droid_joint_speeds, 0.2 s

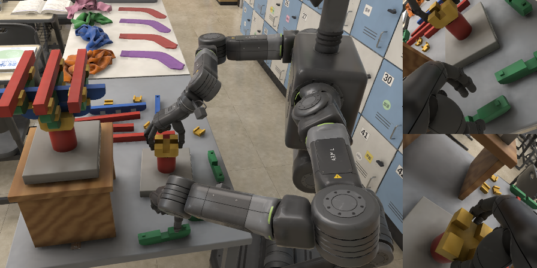R joints 86 -2 -87 98 46 -89 81, 420 158 923, 1 0 -100, 96 30 1, 65, tips 16 7 125, 24 87 125, 6 87 125, -10 43 56, -22 42 51. L joints 56 97 -69 114 120 -49 -60, 335 382 872, 0 -1 -100, -48 88 -1, 43, tips 15 -18 124, 24 -76 125, 6 -76 125, -10 -40 66, -21 -39 59. Torso joints 260. Base. Camera 187 936 1571, 13 -79 -60, -98 -20 5

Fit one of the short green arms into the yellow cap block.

[0.00, 0.00, 0.00, 0.00, 0.00, 0.00, 0.00, 0.47, 0.000, 0.000, 0.000, 0.000, 0.000, 0.000, 0.000, 0.000, 0.000, 0.000, 0.000, 0.000, 0.000, 0.000, 0.000, 0.00, 0.00, 0.00, 0.00, 0.00, 0.00, 0.00, 0.55, 0.000, 0.000, 0.000, 0.000, 0.000, 0.000, 0.000, 0.000, 0.000, 0.000, 0.000, 0.000, 0.000, 0.000, 0.000, 0.000, 0.000, 0.000, 0.00]
